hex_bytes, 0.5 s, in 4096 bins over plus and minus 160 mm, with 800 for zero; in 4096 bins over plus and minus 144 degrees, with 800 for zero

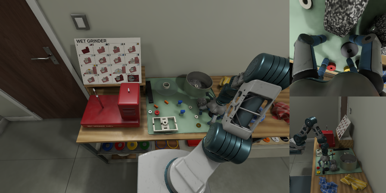R 453 751 418, 0 100 0, 95 0 -32, 95, tips 0 -57 157, 58 0 158, 0 58 158, -58 0 158. Base. Camera 774, 0 79 62, 100 0 0

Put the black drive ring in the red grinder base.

80080681C8008008009E780089D7E873A8007DD8007357DD8CB8007DB800800800
